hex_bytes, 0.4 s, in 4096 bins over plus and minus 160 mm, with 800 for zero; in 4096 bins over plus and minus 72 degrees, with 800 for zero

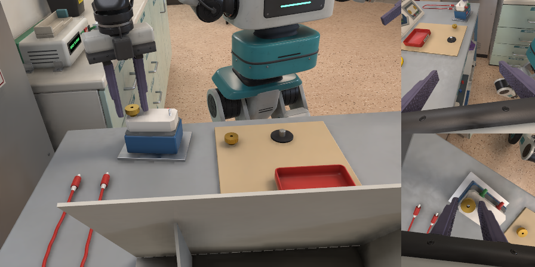R -167 347 647, 0 100 1, 92 0 39, 42. L 467 261 806, -81 56 -18, -28 -9 96, 128. Camera 449, -3 55 84, 100 6 0

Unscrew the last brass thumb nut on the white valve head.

800800800800800800F31800800800800800800000
